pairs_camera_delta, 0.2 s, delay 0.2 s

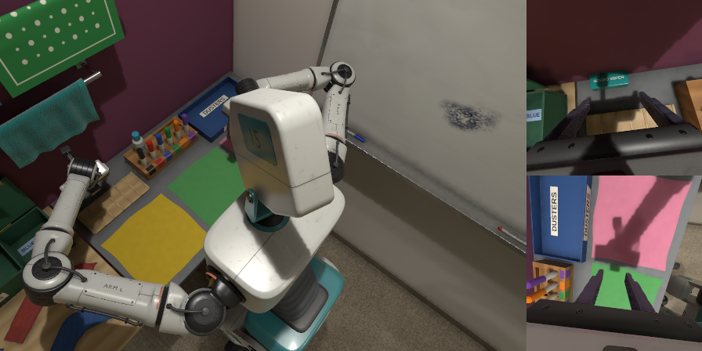R -93 -122 1169, -20 44 88, 76 63 -15, 51. L -576 46 1096, -42 22 88, 62 -64 46, 117. Base. Camera 1799, 8 -53 -85

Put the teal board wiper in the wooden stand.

R: position x=+0 y=+0 z=+0 | L: position x=-9 y=-1 z=+3 rotation rx=+0.3 ry=-0.4 rz=+0.3
